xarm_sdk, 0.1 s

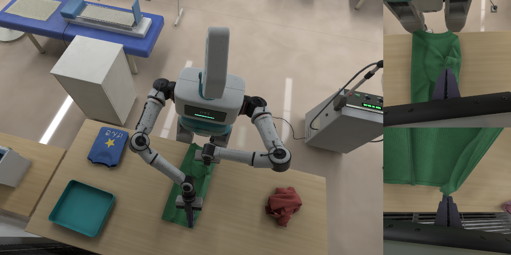R 622 43 847, 60 21 -77, -10 98 19, 2. L 292 60 897, -12 1 -99, -8 100 2, 3. Base. Camera 700 32 2100, -45 -8 -89, -21 98 2
right.set_servo_cartesian([622.1, 42.9, 847.3, 166.5, 37.4, 177.5])
right.set_gripper_position(16)
left.set_servo_cartesian([292.2, 59.6, 897.1, 178.7, -6.7, -175.4])
left.set_gripper_position(21)
base.move(0.0, 0.0, 0.0)

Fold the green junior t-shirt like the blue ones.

right.set_servo_cartesian([620.5, 32.3, 840.7, 164.7, 36.9, 175.0])
right.set_gripper_position(6)
left.set_servo_cartesian([289.9, 35.8, 881.8, 178.3, -6.2, -169.9])
left.set_gripper_position(11)
base.move(-0.1, 0.0, 0.0)
